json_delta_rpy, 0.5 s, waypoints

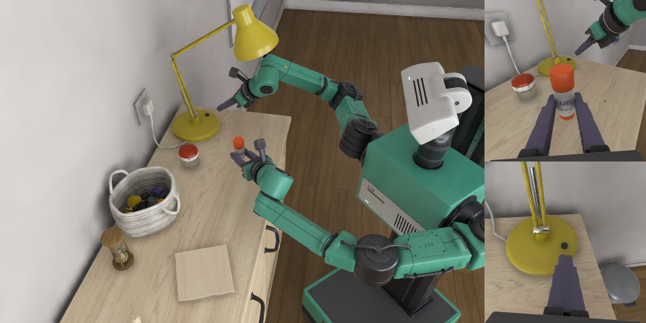R 270 -646 869, 41 -63 -66, -84 -54 0, 0. L 349 -394 890, -8 -94 -34, -100 8 0, 28. Camera 769 367 1717, -35 -62 -70, -85 53 -4

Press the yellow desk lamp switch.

{"right": {"position": {"x": 5.1, "y": -7.5, "z": -1.8}, "rotation": {"roll": -1.1, "pitch": -0.5, "yaw": -0.8}}, "left": {"position": {"x": -0.3, "y": 0.5, "z": 0.4}, "rotation": {"roll": -0.1, "pitch": 0.0, "yaw": 0.0}, "grip": 0.22}}
